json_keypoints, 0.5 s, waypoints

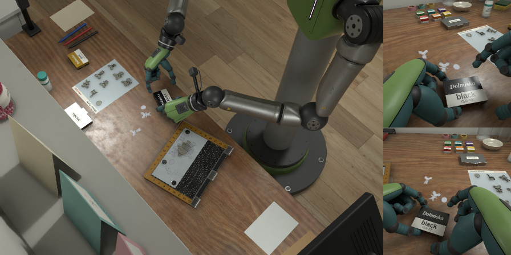R 575 -45 51, -5 55 -83, 100 8 -1, 52, tips 15 1 125, 15 92 125, 6 44 74, -10 40 66, -21 39 60. L 577 21 13, 14 -58 -80, -98 -21 -1, 30, tips 18 -16 124, 17 -76 125, 6 -45 62, -10 -44 56, -22 -42 51. Camera 821 882 1479, -18 -45 -88, -94 33 2
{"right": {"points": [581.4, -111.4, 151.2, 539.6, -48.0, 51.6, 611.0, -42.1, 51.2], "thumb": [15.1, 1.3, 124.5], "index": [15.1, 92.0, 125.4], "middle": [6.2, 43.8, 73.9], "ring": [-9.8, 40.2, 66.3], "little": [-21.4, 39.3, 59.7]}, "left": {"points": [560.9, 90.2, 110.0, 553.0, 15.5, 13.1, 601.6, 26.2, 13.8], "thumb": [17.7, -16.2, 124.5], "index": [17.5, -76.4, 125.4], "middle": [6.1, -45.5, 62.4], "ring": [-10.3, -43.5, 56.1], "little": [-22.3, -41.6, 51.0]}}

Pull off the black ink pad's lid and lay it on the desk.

{"right": {"points": [581.1, -110.6, 151.1, 539.2, -47.2, 51.5, 610.7, -41.3, 51.1], "thumb": [15.0, 1.1, 124.5], "index": [15.2, 92.2, 125.4], "middle": [6.2, 43.8, 74.0], "little": [-21.5, 39.4, 59.4]}, "left": {"points": [560.8, 89.9, 110.8, 560.4, 17.1, 13.9, 594.0, 24.5, 14.3], "thumb": [22.0, -58.4, 110.2], "index": [20.2, -36.3, 110.1], "middle": [6.2, -45.5, 62.5], "ring": [-10.7, -42.9, 55.4], "little": [-21.5, -42.2, 50.7]}}
